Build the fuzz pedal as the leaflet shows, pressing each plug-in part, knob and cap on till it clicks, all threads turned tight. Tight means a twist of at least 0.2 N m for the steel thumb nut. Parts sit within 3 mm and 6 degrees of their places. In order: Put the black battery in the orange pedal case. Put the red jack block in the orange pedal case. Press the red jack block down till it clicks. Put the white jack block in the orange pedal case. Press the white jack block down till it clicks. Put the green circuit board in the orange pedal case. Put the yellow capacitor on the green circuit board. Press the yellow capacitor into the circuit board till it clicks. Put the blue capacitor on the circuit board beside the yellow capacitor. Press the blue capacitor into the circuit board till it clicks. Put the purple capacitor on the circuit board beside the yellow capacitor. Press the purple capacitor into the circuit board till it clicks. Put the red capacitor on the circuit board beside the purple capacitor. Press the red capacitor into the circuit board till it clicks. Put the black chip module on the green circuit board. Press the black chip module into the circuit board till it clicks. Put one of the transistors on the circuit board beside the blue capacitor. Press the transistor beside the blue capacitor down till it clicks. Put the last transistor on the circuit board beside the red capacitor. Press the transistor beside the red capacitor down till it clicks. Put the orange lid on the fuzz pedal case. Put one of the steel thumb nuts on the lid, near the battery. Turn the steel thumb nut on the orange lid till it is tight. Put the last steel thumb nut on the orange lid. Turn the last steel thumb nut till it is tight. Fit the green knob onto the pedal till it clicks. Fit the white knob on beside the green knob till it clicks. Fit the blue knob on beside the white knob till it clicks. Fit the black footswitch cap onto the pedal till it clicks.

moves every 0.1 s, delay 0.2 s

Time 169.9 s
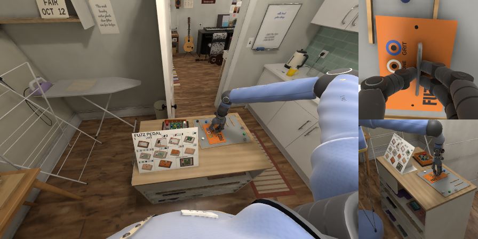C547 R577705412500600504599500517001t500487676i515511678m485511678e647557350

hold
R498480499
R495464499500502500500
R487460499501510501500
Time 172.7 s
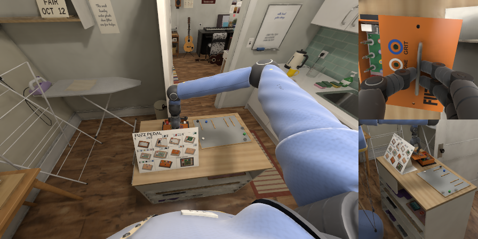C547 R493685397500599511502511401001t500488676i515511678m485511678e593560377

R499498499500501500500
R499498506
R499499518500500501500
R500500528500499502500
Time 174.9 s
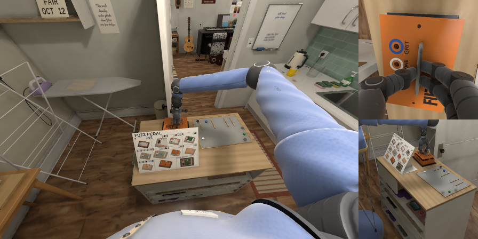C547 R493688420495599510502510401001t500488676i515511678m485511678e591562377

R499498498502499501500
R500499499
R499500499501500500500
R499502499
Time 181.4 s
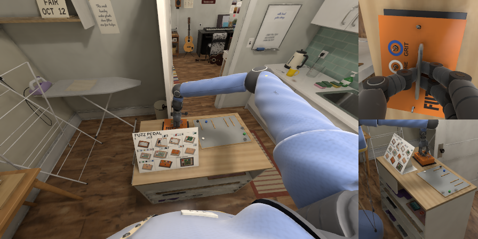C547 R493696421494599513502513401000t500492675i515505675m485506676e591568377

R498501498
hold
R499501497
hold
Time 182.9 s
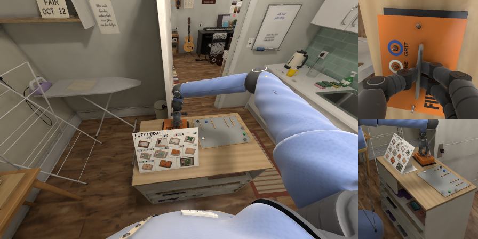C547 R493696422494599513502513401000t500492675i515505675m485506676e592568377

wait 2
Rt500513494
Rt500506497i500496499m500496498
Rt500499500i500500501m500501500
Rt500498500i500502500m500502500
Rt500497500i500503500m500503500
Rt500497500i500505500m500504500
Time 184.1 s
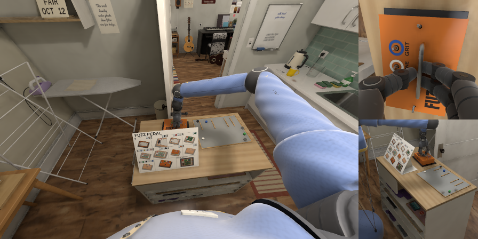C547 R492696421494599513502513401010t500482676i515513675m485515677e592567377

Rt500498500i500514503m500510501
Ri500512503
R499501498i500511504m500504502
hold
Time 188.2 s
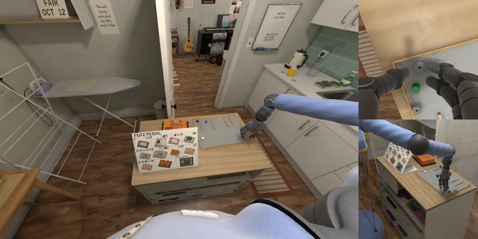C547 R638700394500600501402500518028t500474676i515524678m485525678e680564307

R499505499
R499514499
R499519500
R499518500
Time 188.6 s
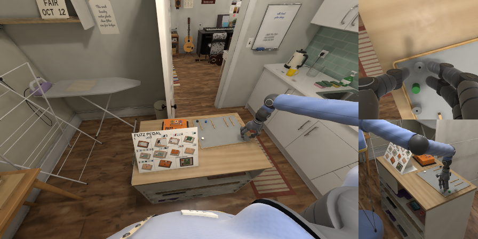C546 R638701394500600500402500518028t500474676i515524678m485525678e680564307

R499511499
R499503499
R499500498
Ri500499500m500499500
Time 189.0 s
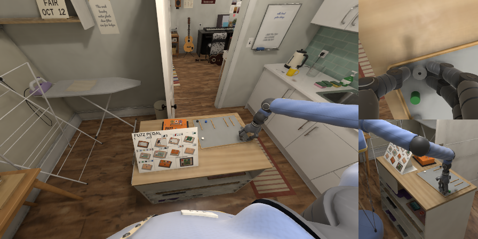C547 R638709394500600500402500518028t500474676i515524678m485525678e679567309

Rt500504500i500495500m500495500
hold
Rt500504500i500495500m500495500
Rt500501500i500499500m500499500
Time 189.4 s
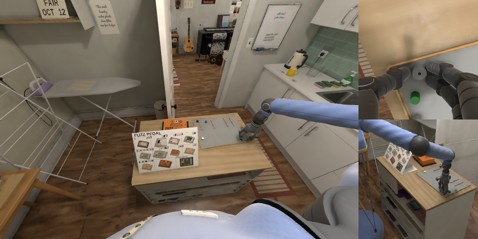C546 R638709395500600500402500518025t500475676i515522678m485522678e679567310

Rt500505499i500496499m500496499
Rt500509497i500493498m500493498
Rt500512496i500491497m500491497
hold
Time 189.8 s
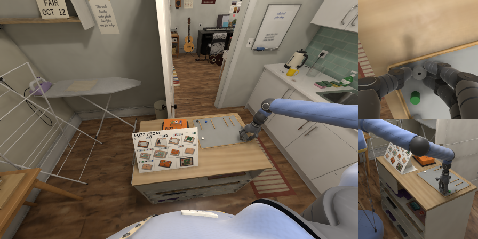C546 R638709395500600500402500518020t500477676i515520678m485519678e679567310

Ri500493498
Rm500492497
hold
hold
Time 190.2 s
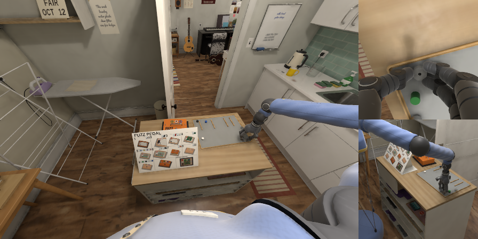C546 R638709395500600500402500518014t500481675i515517677m485517677e679567309

R491485500500497500500e499495503
R480473502500492500500e498490506
R465474506500486500500t500508498i500494498m500493498
R451485507500481499500
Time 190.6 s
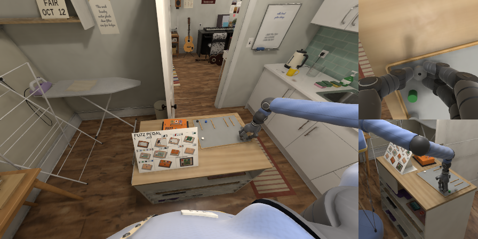C547 R634704395500600500401500513014t500481675i515517677m485517677e678565310

R445490509500479499500
R444491510499478500500t500507497i500495498m500494498
R446491509499478500500t500506498e478501532
R446491509500478500500t500505498i500496499m500496499e476500533
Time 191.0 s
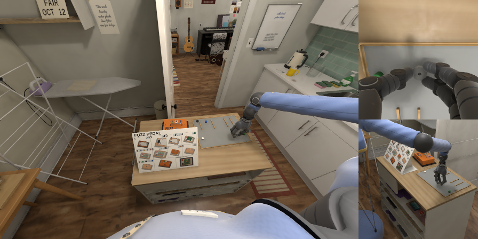C547 R615700398500600501401500486014t500481676i515517677m485517678e674565318

R446491508500478500500t500504498i500497499e475501532
R445491508500478500500e473502532
R445491508500479500500e471502532
R445491508500479500500t500505498e470499532
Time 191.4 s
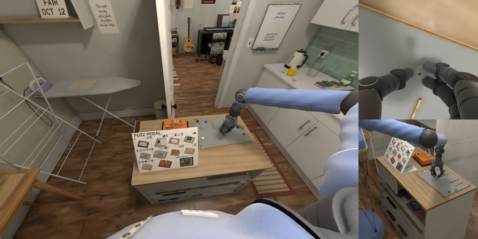C547 R589696403500600500413500451015t500480676i515517678m485518678e661565335

R445491509500478500500t500506498i500495498m500494498
R445491509500478501500t500507498
R445491508500478500500
R446491509500478500500
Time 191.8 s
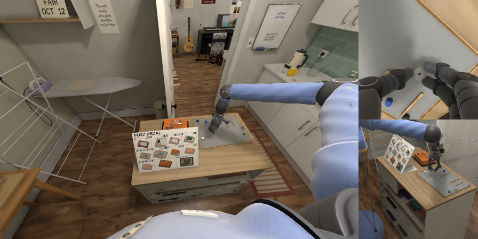C547 R568693406500600500431500428015t500480676i515517677m485517678e651564346

R445491509500478500500e460497529
R446491509500479500500e457495529
R445491509500479500500e458495526
R446492508500478500500t500506498i500496499m500495498
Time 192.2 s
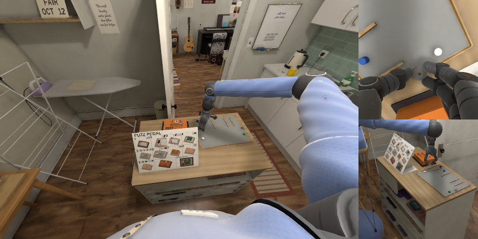C547 R545690410500600500458500409014t500480676i515517677m485517678e634564358

R446491508501478500500
R446491508501478500500t500505498
R445490508500478500500
R445491509500479500500e451493518
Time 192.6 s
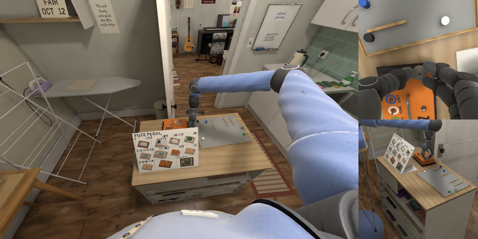C547 R519687414500600500495500400015t500480676i515517678m485518678e610562371

R444491509501478501500
R445491508501478500500
R446490508501479500500
R446492508500478500500
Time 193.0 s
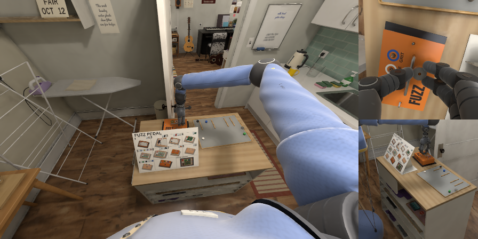C547 R498684418500600500524500403015t500480676i515517678m485517678e594559377

R447496509500477500500
R450501508501478500500e447496505
R466512505501486500500
R484521502
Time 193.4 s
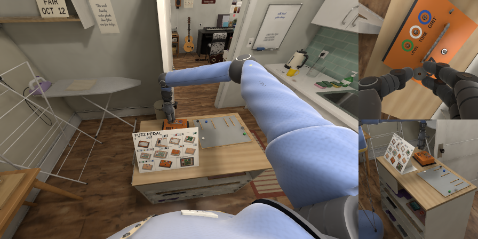C547 R473683422500600499558499418015t500480676i515517678m485517678e565556382

R497517499501500501500
hold
R500498499
hold
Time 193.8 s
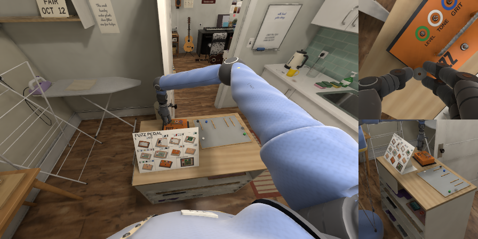C547 R469689423500600500561500421015t500480676i515517678m485517678e561560382

hold
hold
R498503499
R498507499499500500500
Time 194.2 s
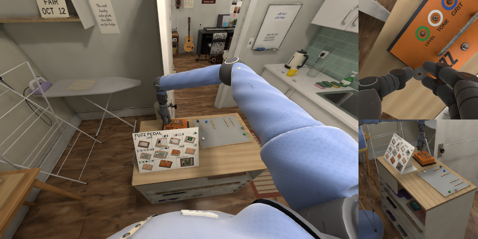C547 R469689423500600500561500421015t500480676i515517678m485517678e561560382

R498507499
R499505500
R499502499
hold
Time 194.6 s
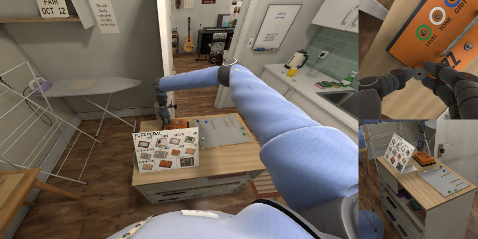C547 R468692423500600499561499421015t500480676i515517678m485517677e559562382

Rt500507498i500495498m500494498
hold
R499499499
R499501498
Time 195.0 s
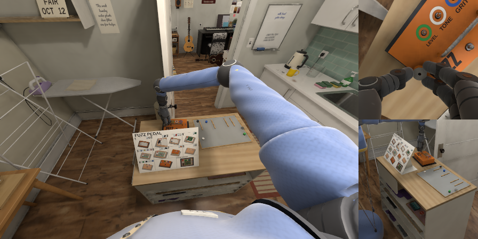C547 R468693423500600499561500421014t500480676i515517677m485517677e559562382

R499503498
R499504499t500505498i500496499m500495498
R499503499500504500500
R500501499500522500500
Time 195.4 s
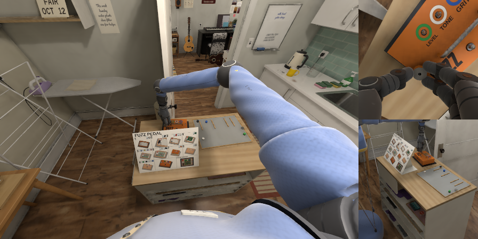C547 R468694423500600499561500421014t500481676i515517677m485517677e559563382

R500500499501541500500
R500499499501550500500
R500499498500551500500
R500499498500551500500t500506498i500495498
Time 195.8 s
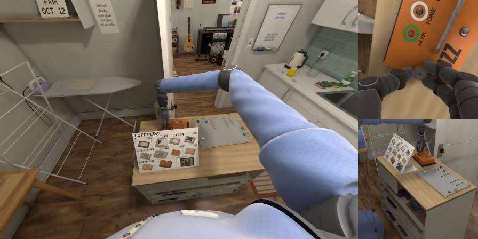C547 R469695423499600500515500401015t500480676i515517678m485518677e562570381

R500499498500550500500e500517498
R499499498500550500500
R499499498500550500500m500494499
R499499498500550500500t500504499i500497499m500497499
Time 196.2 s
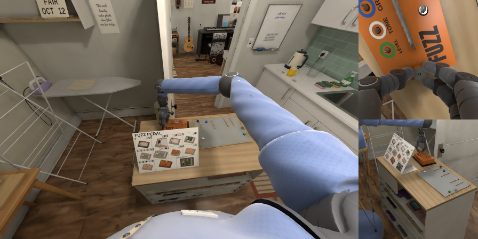C547 R469695423499600500443499418014t500480676i515517677m485517677e564577380

R499499498500549499500t500501500i500499500m500499500
R499499498500540499500t500499500i500501500m500501500e497507498
R498501498500505500500t500498500i500502500m500502500e492480505
R498502499500469500500t500497500i500504500m500504500e490469507
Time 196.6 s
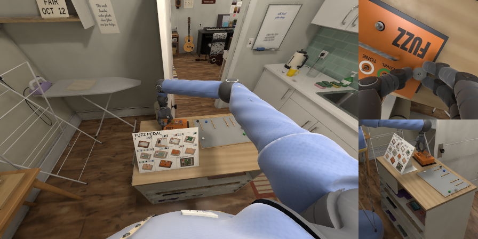C547 R469695423500600500405500468016t500479676i515517678m485517677e564582378

R498500500500452500500
R499500500500449500500t500499500
R499500500500450500500
R499500500499450500500
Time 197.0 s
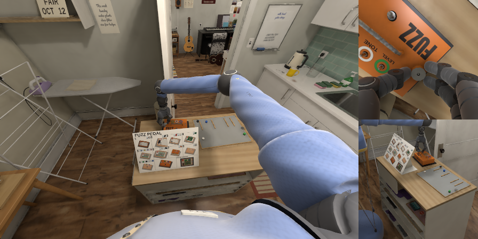C547 R469695423500600500435500424022t500476676i515521677m485521678e562571381

R499500499499450500500t500499500e490481502
R498499499500449500500
R498499498500448500500
R498499499500448500500
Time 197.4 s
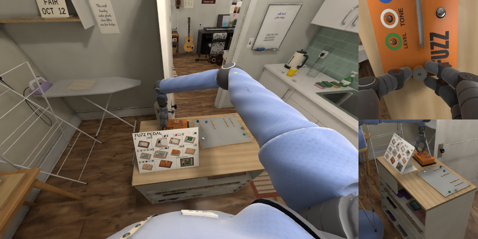C547 R469696423500600500495500400022t500477676i515521677m485521677e559565381

R499499499500456500500t500499500
R499499499500477500500
R500499499500493500500
hold
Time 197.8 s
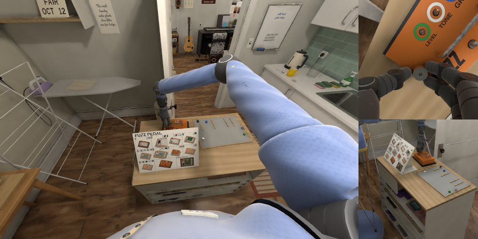C547 R468696423500600500560500420023t500476676i515521678m485521677e555557382

hold
R500499499500501500500t500502501i500496501m500497501
R500499499500504500500t500503501
R500500499500522500500
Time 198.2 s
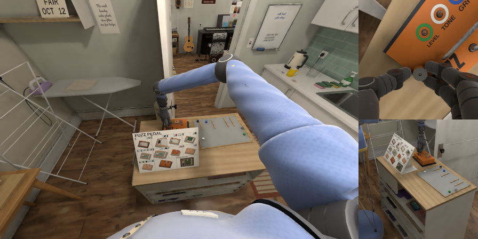C547 R468696423500600500561500421023t500476676i515521678m485521678e555557382

R500500499500542500500t500502499i500498499m500498499
R500501499500551500500t500507497i500494497m500493497e507522498
R500500499501552500500t500507497
R500500498501552500500t500509496i500492497m500492497
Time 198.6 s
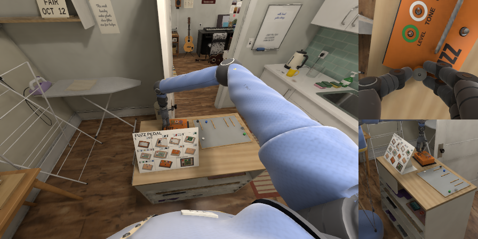C547 R469696423500600499524499403017t500479676i515518678m485519678e557561382

R500499498500551500500t500512495i500490496m500490496
R499499498500550500500t500513495i500489496m500489496
R499499498500550500500t500514494i500489496m500489496e501517498
R499499498500550500500t500508497i500494498m500494498
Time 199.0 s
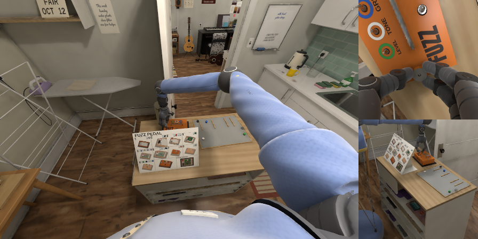C547 R469696423500600500441499419013t500481675i515516677m485517677e562572380

R499499498500549500500t500501500i500499500m500499500
R498499498500537500500t500499500i500502500m500502500e497508499
R499499499500500499500t500498500i500503500m500503500e492487502
R498499500500466500500e490478504
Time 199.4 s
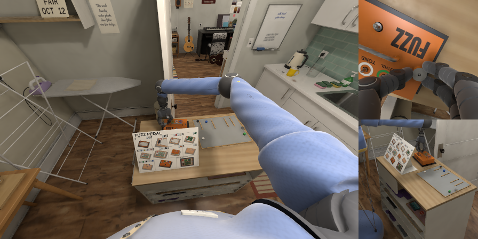C547 R469695422500600500404500474016t500479675i515517677m485518677e563576380

R498499500500452500500
R499499499500450500500
R499499499500449500500e492484502
R499499500500449500500
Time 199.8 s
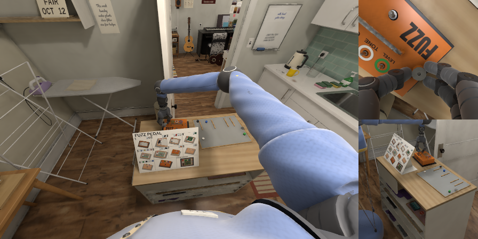C547 R469696423500600500429500429020t500477675i515519677m485520677e561569381

R499499500500449500500e488481502
R499499499500448500500t500497501i500502501m500502501
R498499499500448500500t500502501i500502501
R499499498500448500500t500502501
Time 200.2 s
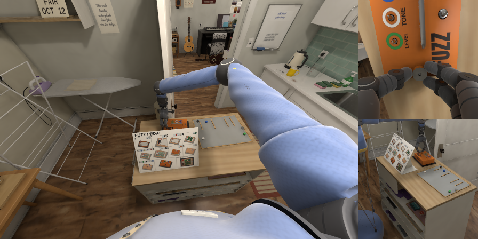C547 R469695423500600500499500400020t500478675i515520677m485520677e557560382

R500499499500471500500t500503501
R500500499500513500500t500502499i500497499m500497499e501507499
R500500499500542500500t500511496i500490497m500490497
R501500499500552500500t500519491i500483494m500483494
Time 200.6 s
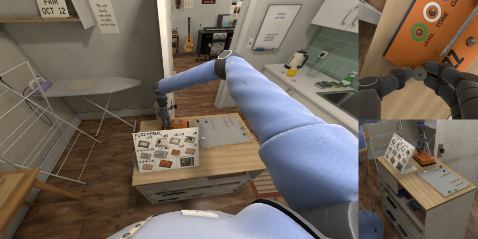C547 R469695423500600500549500413020t500479676i515522678m485522678e554553382

R501500498500553500500m500486495e510524498
R500499498500553500500t500517493
R500499497500552500500t500514495i500489497m500490497
R500499497500551500500
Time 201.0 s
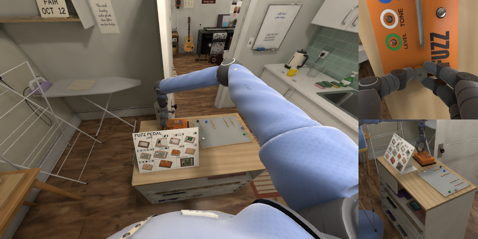C547 R469695423500600500466499406013t500482675i515517677m485517676e559563381

R499499497500551499500t500511496i500492498m500493498e502519497
R499500497500550499500t500504498i500497499m500498499
R499500497500547500500t500500499i500501500m500501500
R499500498500517500500t500498500i500503500m500502500
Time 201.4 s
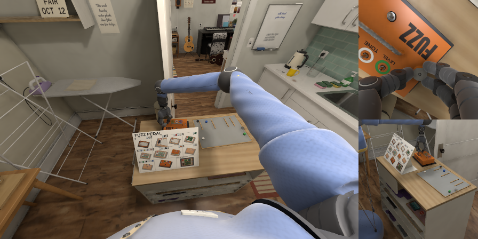C547 R469695423500600500415500447013t500481676i515517677m485517677e561569381

R499500499500477500500m500502500
R498499499500455500500t500499500e493485502
R498499499500450500500
R498499500500449500500
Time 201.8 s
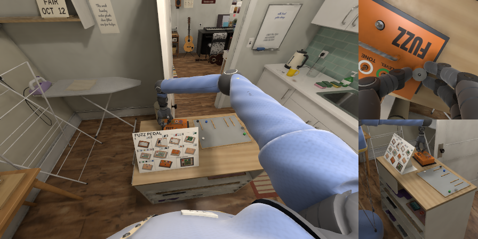C547 R469695423500600499413500451018t500479675i515520677m485519677e562572380

R498499500500449500500m500500499e489480502
R498499499500448500500
R498499499500448500500i500501500
R499499499500448500500t500497501i500498501m500499502
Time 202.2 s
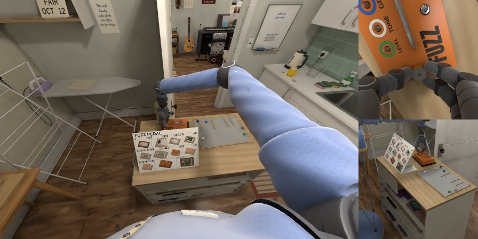C547 R469696423500600500481500402019t500478675i515520677m485519676e558561382

R498499499500448501500t500504499i500497499m500498500
R499499499500458500500t500513495i500489496m500491497e488484500
R500500499500496500500t500522491i500483494m500485494
R500499499500533500500i500485494
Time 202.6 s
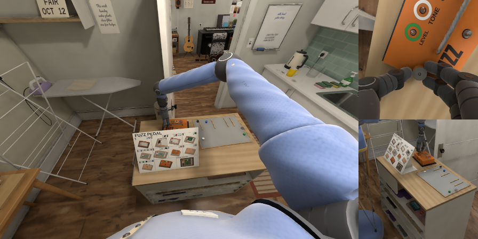C547 R469696423500600499551500414015t500480675i515518677m485518677e553554382

R501498499500550500500t500519492i500484495m500485495
R501498498501553500500t500518493i500486495m500487495e509522499
R500499498501552500500
R500499498500552500500t500516494i500488496m500488496
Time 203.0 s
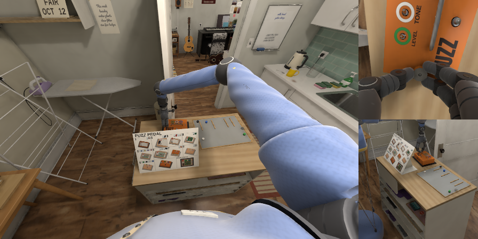C547 R469697423500600499502499400012t500482674i515517677m485517676e557559382

R499499498500552500500t500513495i500490497m500491497
R499499498500551500500t500512495i500491497m500492497e502520498
R499499497500549500500t500506498i500496499m500496499
R499499497500549500500t500500499i500500499m500500499
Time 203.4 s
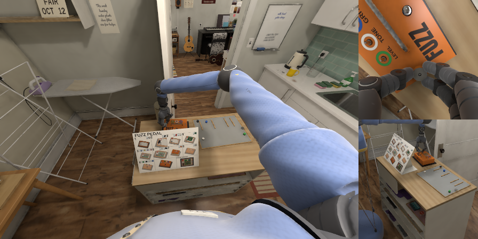C547 R469696423500600500425500434013t500481675i515517677m485517677e561569381

R499499498500531500500t500499500i500501500m500501500
R499499499500492500500t500498500i500503500m500503500
R498499499500462500500i500502500m500502500
R498499499500451500500e491483503
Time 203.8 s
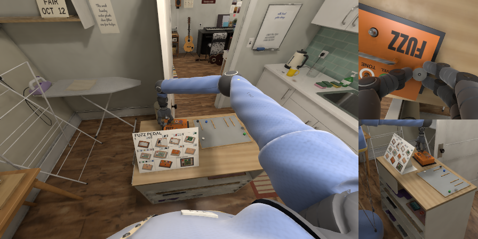C547 R469696422500600500406500465017t500479675i515518677m485518677e562573380

R498499500500449500500
R498499500500449500500
R498499500500449500500e491482501
R499499500500448500500
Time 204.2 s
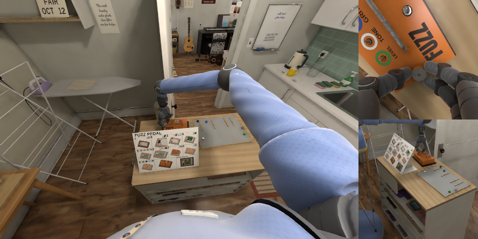C547 R469695423500600500455500410019t500478675i515520677m485520677e559565381

R499499499500448500500t500497501i500500501m500500501
R499499498500448500500t500500501e486481502
R499499498500449500500t500510497i500492498m500493498
R499499499500464500500t500520493i500485495m500486495
